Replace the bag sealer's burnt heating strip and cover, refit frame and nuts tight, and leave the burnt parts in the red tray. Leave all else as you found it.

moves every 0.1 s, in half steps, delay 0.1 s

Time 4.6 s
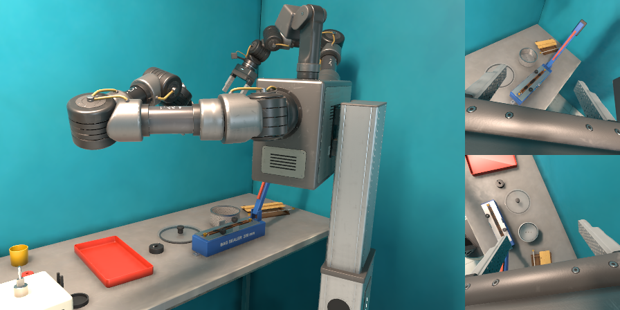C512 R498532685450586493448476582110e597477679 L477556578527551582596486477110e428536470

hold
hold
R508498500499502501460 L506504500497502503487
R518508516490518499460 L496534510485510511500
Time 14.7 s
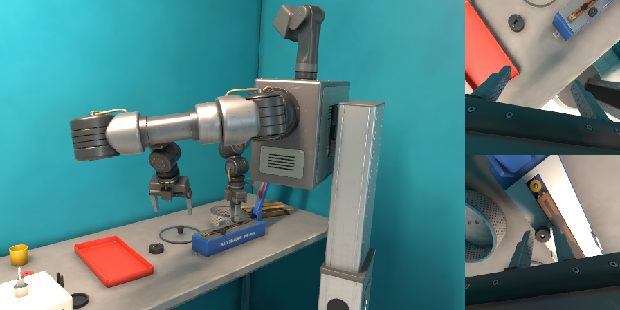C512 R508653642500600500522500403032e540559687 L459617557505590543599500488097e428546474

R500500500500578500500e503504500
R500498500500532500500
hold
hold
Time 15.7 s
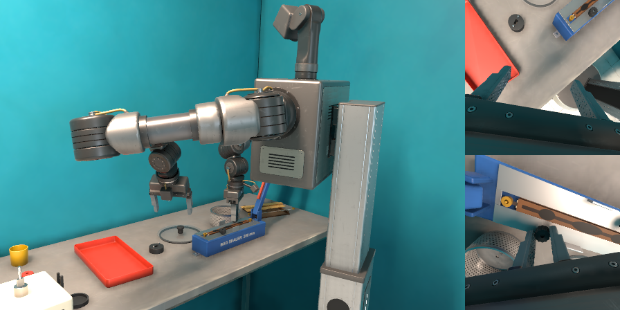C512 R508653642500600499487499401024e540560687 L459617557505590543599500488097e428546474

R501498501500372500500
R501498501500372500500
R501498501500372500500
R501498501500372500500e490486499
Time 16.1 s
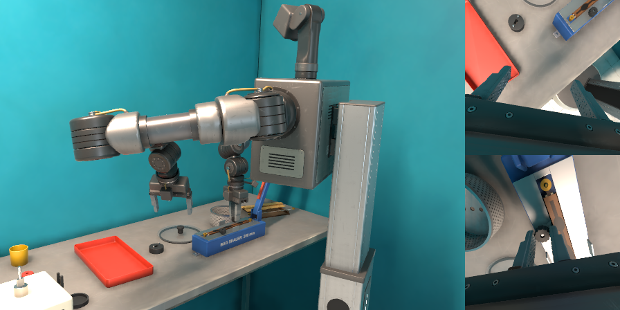C512 R508653641500600500569500427024e538558687 L459617557505590543599500488097e428546474

R501498501500372500500
R500498503500372500500
R500498503500372500500e492486500
R500498503500372500500
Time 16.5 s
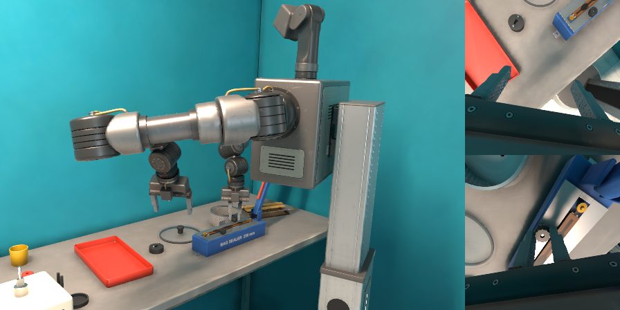C512 R508653641500600500600500508024e537556687 L459617557505590543599500488097e428546474

R500498503500372500500
R499498501500372500500e493488499
R499498501500372500500
R499498501500372500500e490484499
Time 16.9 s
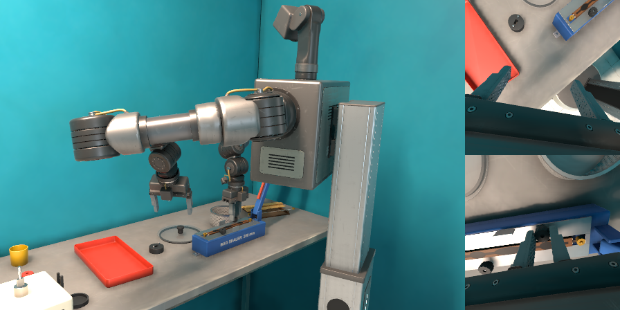C512 R508653641500600500557500582024e535553687 L459617557505590543599500488097e428546474

R499498501500372500500
R499498501500374500500
R499498501500372500500e493486499
R499498501500372500500
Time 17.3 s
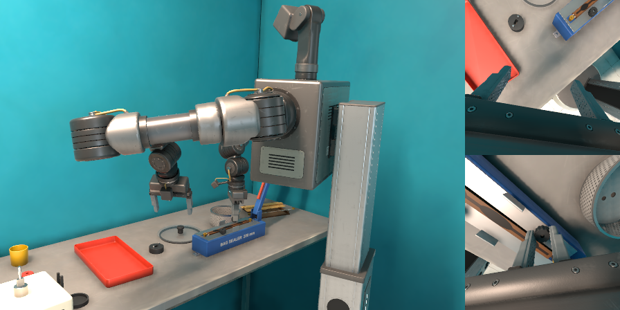C512 R508653642500600500471500596024e534551687 L459617557505590543599500488097e428546474

R500498500500372500500e489482498
R500498500500372500500
R500498500500374500500
R500498500500372500500
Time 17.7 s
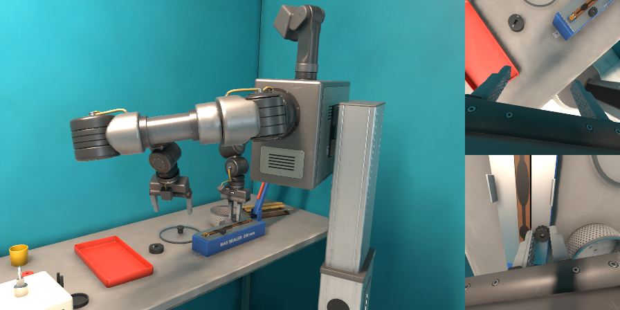C512 R508653642500600500407500537024e532548686 L459617557505590543599500488097e428546474

R500498500500380500510e487484494
R500498500500422500508
R500498500500468500500
hold
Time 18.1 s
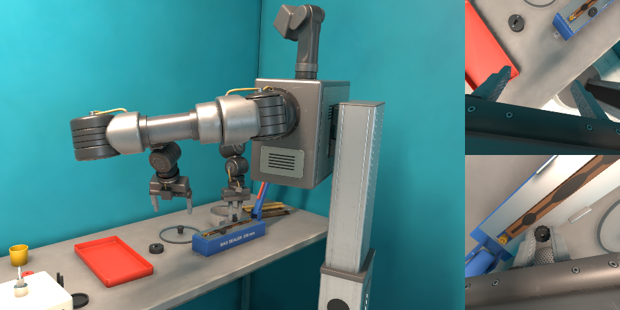C512 R508653642500600500407500462031e530546686 L459617557505590543599500488097e428546474

R500500500500508500500
R500500500500550500500
R500500500500596500500
R501500501500624500500
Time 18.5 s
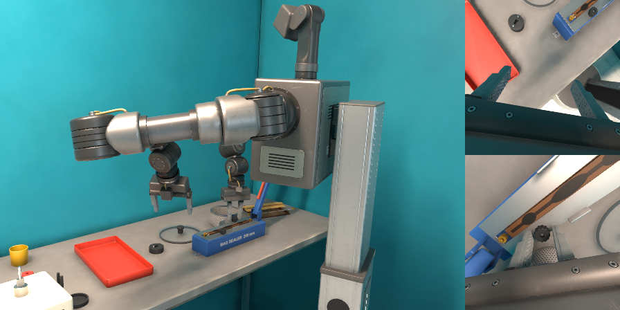C512 R508653642499600500404499471032e530546686 L459617557505590543599500488097e428546474

R500500500500628500500e507508504
R500500500500628500500
R500500500500626500500
R500500500500626500500
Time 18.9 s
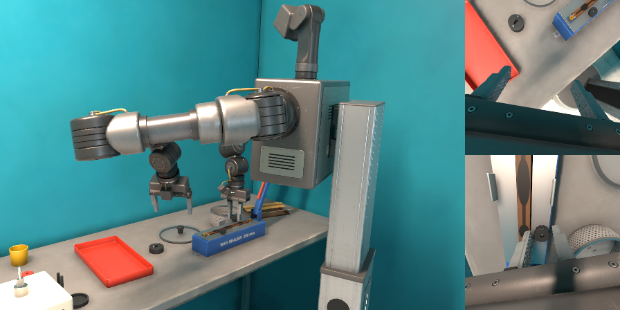C512 R508653642500600500417500555032e532548686 L459617557505590543599500488097e428546474

R500500500500628500500
R501500499500628500500e504512498
R500500500500626500500
R500500500500626500500
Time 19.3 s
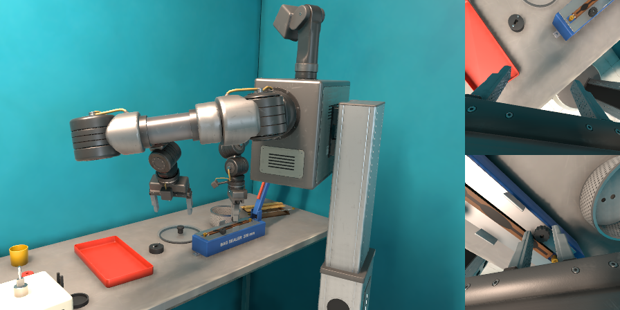C512 R508653642500600500491500600032e534551687 L459617557505590543599500488097e428546474

R501500501500628500500e506510500
R500500500500628500500
R500500500500626500500
R501500499500626500500
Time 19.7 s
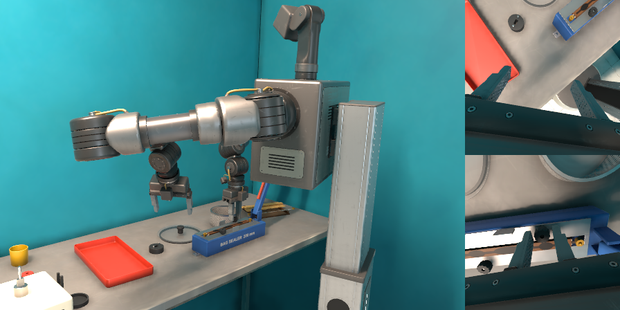C512 R508653642500600500572500570032e536553687 L459617557505590543599500488097e428546474

R501500499500628500500e504508498
R500498500500628500500
R500500500500628500500
R500500500500628500500
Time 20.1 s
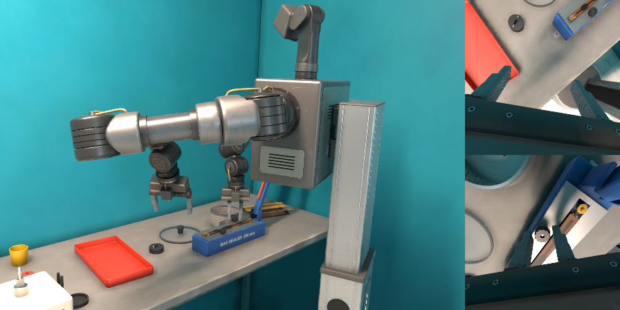C512 R508653642500600500599500488032e537555687 L459617557505590543599500488097e428546474

R500500500500628500500e504510498
R500500500500626500500
R500500500500626500500
R500500500499628499500
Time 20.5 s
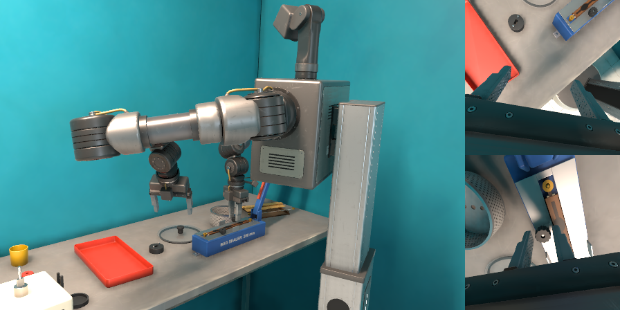C512 R508653642500600500553500415032e539558687 L459617557505590543599500488097e428546474

R500500500499618499468e506508500
R501500499500578500500
R500498500500532500500
R500500500500506500500
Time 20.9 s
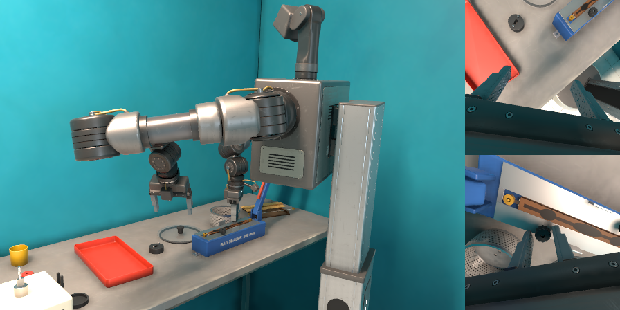C512 R508653642500600500479500402029e540560687 L459617557505590543599500488097e428546474

hold
hold
hold
hold
R500500500500450500500
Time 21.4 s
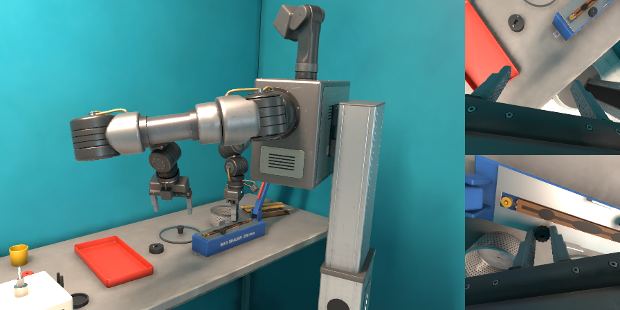C512 R508653642500600499477500403024e540560687 L459617557505590543599500488097e428546474

R500500500500400500500e492488500
R501500501500376500500
R501500501500374500500
R501500501500372500500
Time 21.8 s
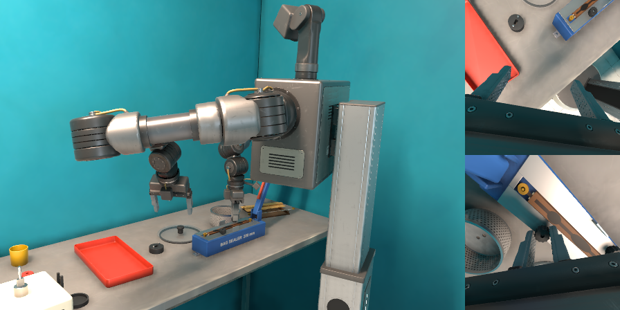C512 R508653641500600500531500405024e539558687 L459617557505590543599500488097e428546474

R501498501500372500500e492486500
R501498501500372500500
R501498501500372500500
R501498501500372500500e492484500
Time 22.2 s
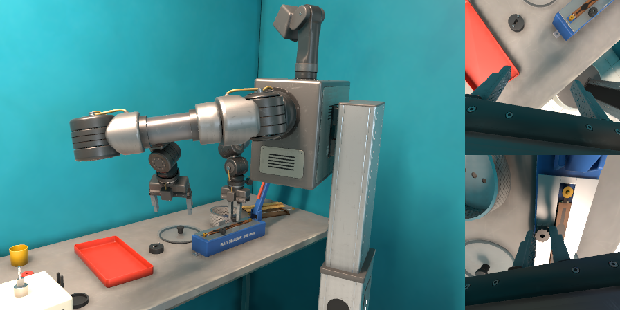C512 R508653641500600500593500464024e537556687 L459617557505590543599500488097e428546474

R500498503500374500500
R499498501500374500500
R499498501500372500500
R499498501500372500500
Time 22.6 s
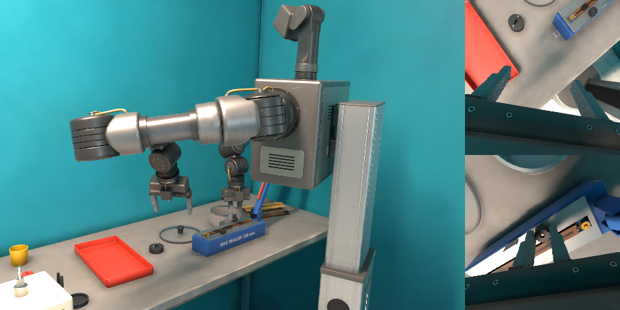C512 R508653641500600500586500550024e536554687 L459617557505590543599500488097e428546474

R499498501500372500500e490484499
R499498501500374500500
R499498501500374500500
R499498501500374500500e491486498
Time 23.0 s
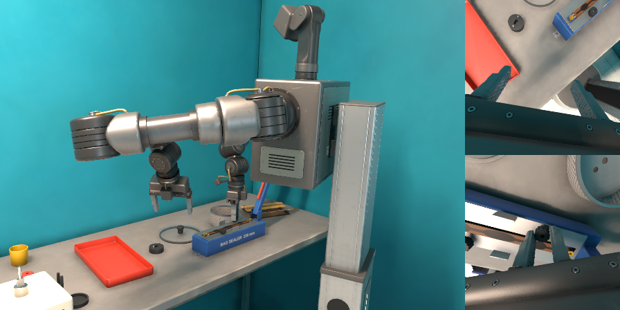C512 R508653641500600500515500599024e534552687 L459617557505590543599500488097e428546474

R499498501500372500500
R500498500500374500500
R500498500500374500500e490484499
R500498500500372500500
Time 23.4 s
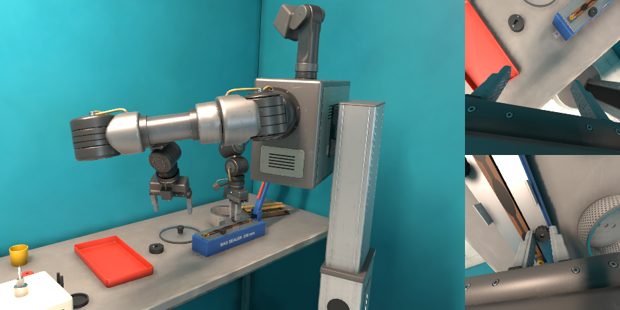C512 R508653642500600500432500574024e533550687 L459617557505590543599500488097e428546474

R500498500500372500500
R500498500500374500500
R500498500500382500510e490486496
R500498500500422500508
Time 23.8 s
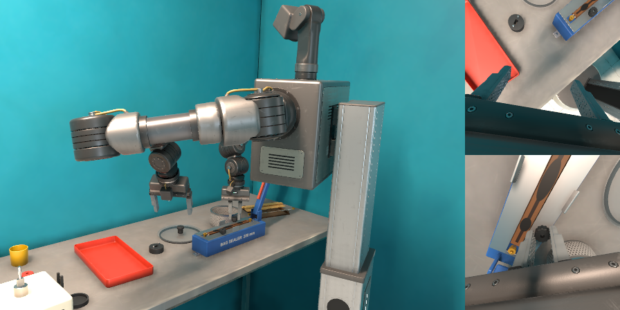C512 R508653642500600500400500493024e531547686 L459617557505590543599500488097e428546474

hold
hold
R501500501500508500500
R501500501500550500500
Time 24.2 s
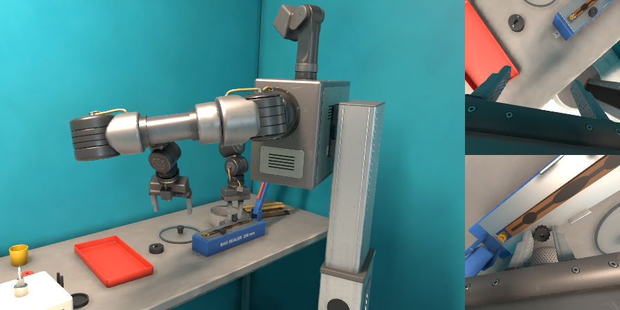C512 R508652642500600500408500460032e530546686 L459617557505590543599500488097e428546474

R500500500500596500500
R500500500500622500500e507512501
R500500500500626500500
R500500500500628500500
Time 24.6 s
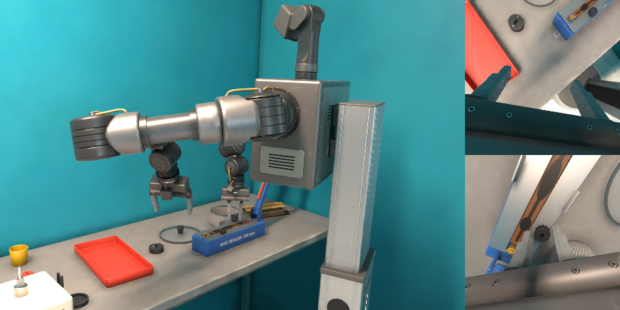C512 R508652642500600500403500525032e532548687 L459617557505590543599500488097e428546474

R500502500500626500500e507512501
R500500500500626500500
R500500500500628500500
R500500500500628500500e506510500
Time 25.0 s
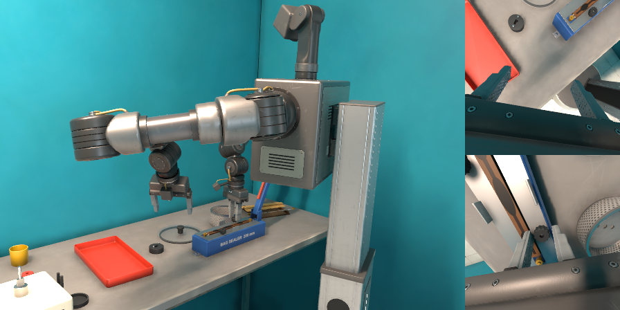C512 R508653642500600500448500586032e533550687 L459617557505590543599500488097e428546474

R500500500501628501500
R499500499501628501500
R501500499500626500500
R500500500500626500500e504512498
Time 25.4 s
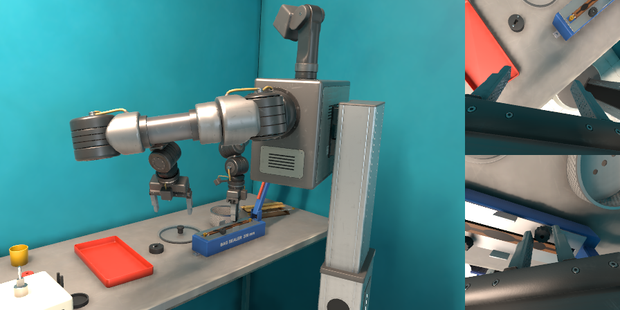C512 R508653642499600500535500594032e535552687 L459617557505590543599500488097e428546474

R501500501500628500500
R500500500500628500500
R500500500500628500500e504506501
R500500500500628500500
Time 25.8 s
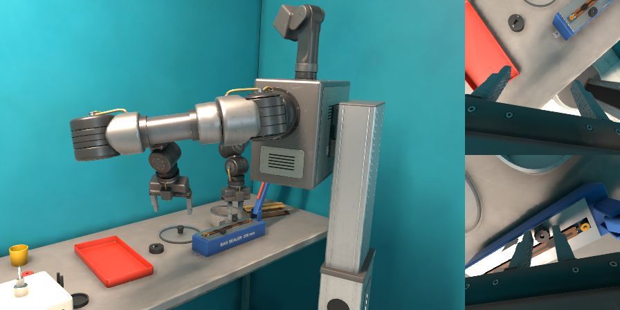C512 R508653642500600500595500532032e537555687 L459617557505590543599500488097e428546474

R501500499500628500500
R501500499500626500500
R500500500500628500500
R500500500500628500500e507508501
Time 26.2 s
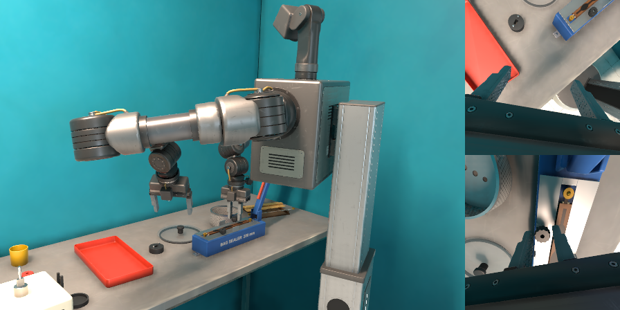C512 R508653642500600500585500447032e538557687 L459617557505590543599500488097e428546474

R500500500500628500500
R500500500500626500500
R500502500500618500468e507510501
R501500499500578500500
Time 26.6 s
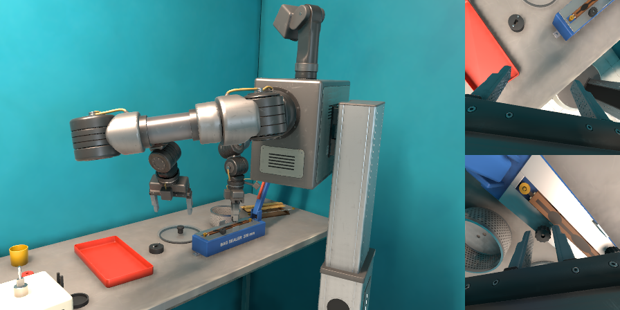C512 R508653642500600500511500401032e540559687 L459617557505590543599500488097e428546474

hold
hold
R500498500
hold
R500498500500500500500
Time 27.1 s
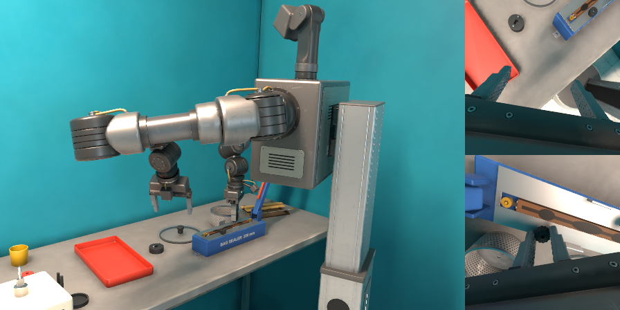C512 R508653641500600500477500403024e540560687 L459617557505590543599500488097e428546474

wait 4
R499496501
hold
hold
R499496501500450500500
R499496501500400500500
R499496501500374500500e492482503
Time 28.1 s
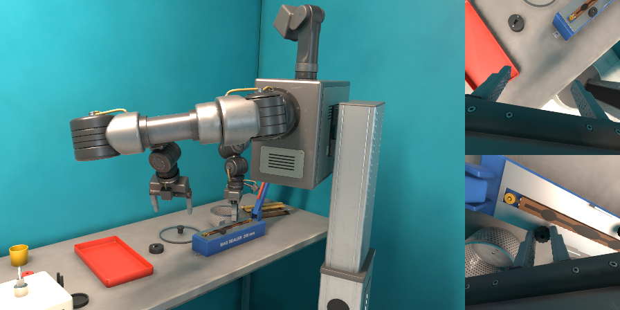C512 R508653642500600500509500400024e540560687 L459617557505590543599500488097e428546474

R499496501500372500500
R499496501500372500500
R499496501500370500500
R499496501500370500500e492484500
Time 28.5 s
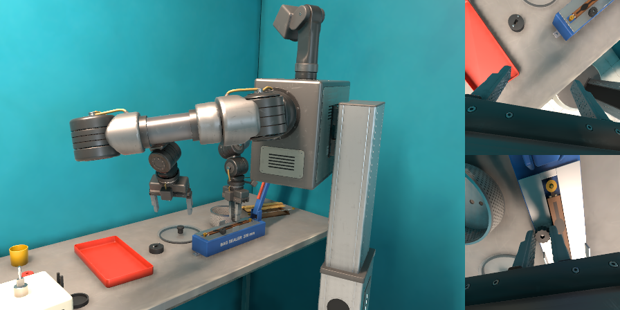C512 R508653642500600500576500435024e538558687 L459617557505590543599500488097e428546474

R499496501500370500500
R499496501500372500500
R499496501500372500500e490484499
R499496501500370500500
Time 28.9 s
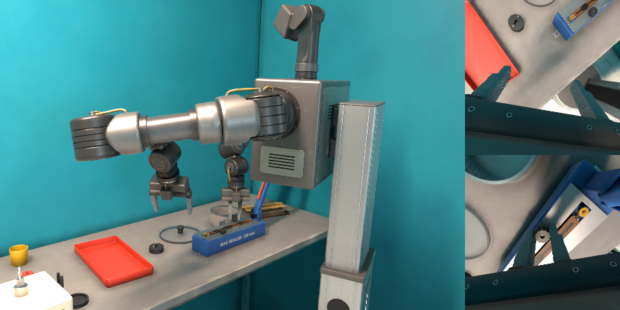C512 R508653642500600500598500518024e537556687 L459617557505590543599500488097e428546474

R499496501500372500500
R499496501500372500500
R499496501500372500500e487482496
R499496501501372501500
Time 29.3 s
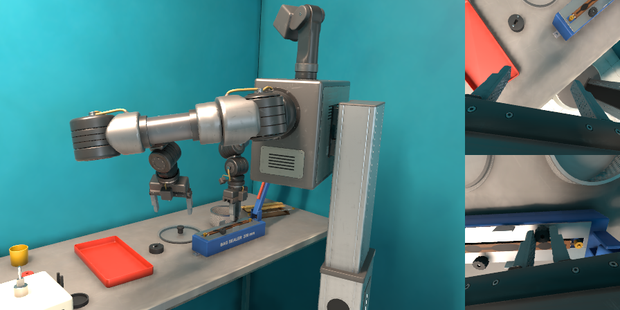C512 R508653642500600500547500588024e536553687 L459617557505590543599500488097e428546474

R499496501501372501500
R499496501500370500500
R499496501500372500500
R499496501501372501500e489482498
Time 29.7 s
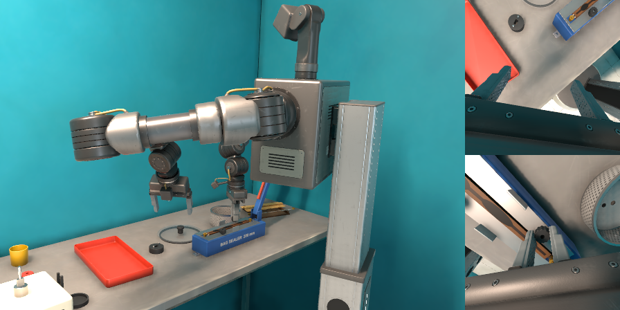C512 R508653641500600500451500587024e534551687 L459617557505590543599500488097e428546474

R499496501501372501500
R499496501500370500500
R499496501500372500500
R499496501500372500500e489482498
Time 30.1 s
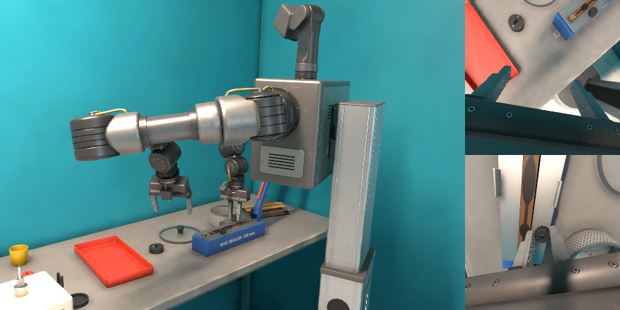C512 R508653641500600500404500526024e532548686 L459617557505590543599500488097e428546474

R499496501500382500510
R499496501500422500508
R499496501500468500500
hold
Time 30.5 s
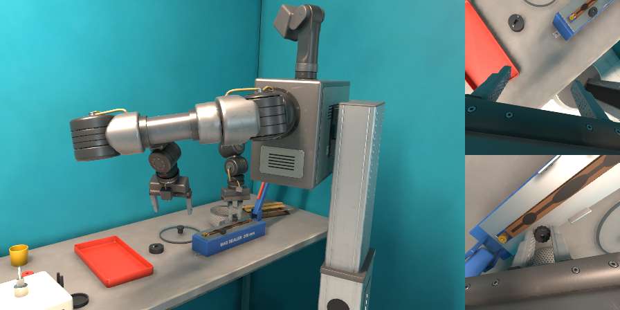C512 R508652642500600500408500461033e530546686 L459617557505590543599500488097e428546474

R503500500500508500500
R501500499500550500500
R501500499500596500500e506508503
R500500500500622500500
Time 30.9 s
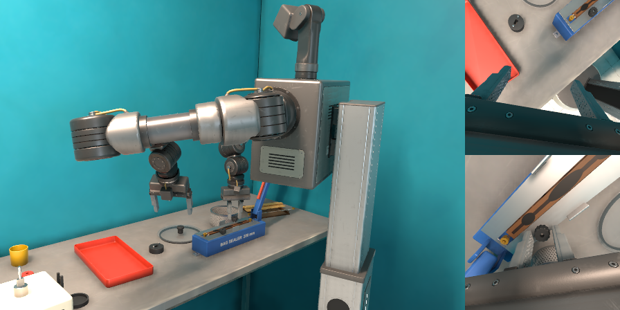C512 R508652642500600500402500481032e531546686 L459617557505590543599500488097e428546474

R500500500500626500500
R500500500501626501500
R500500500501626501500e507512501
R500500500500628500500
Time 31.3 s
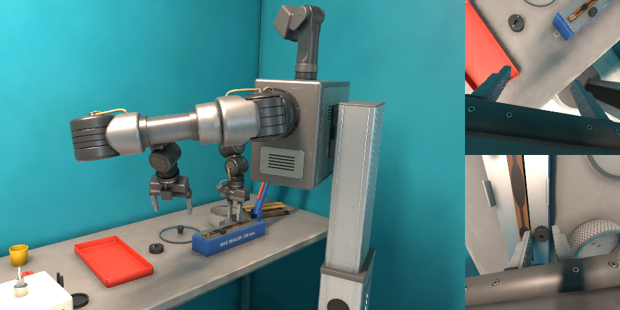C512 R508652642500600500423500564032e533549687 L459617557505590543599500488097e428546474

R500500500500628500500
R503500500500628500500e504506501
R500498500500628500500
R500500500500628500500
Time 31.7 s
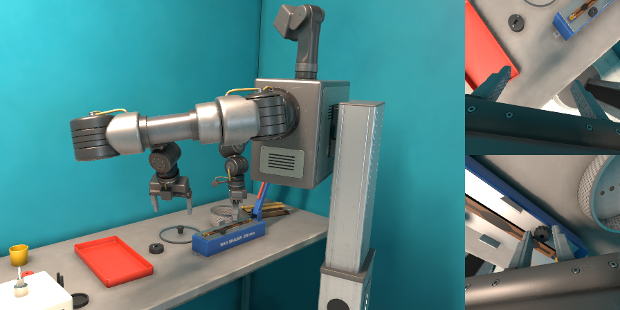C512 R508652642500600500502500600032e534551687 L459617557505590543599500488097e428546474

R500500500500626500500
R500500500500628500500
R500500500500626500500e504506501
R500500500500628500500
